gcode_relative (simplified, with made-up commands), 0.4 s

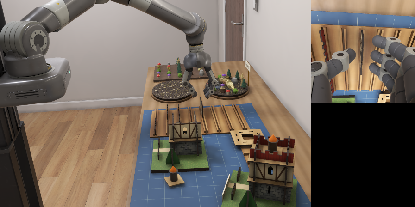R 672 194 104, 6 -1 -100, 99 -14 6, 27, tips 0 -26 176, 30 25 178, 0 24 178, -30 24 178. Base. Camera 357 -1173 624, 8 92 -37, 99 -12 -8

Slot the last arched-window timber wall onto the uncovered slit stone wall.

G91 G1 X-0.1 Y-0.3 Z-1.5 A0.0 B0.0 C0.0 S28.2
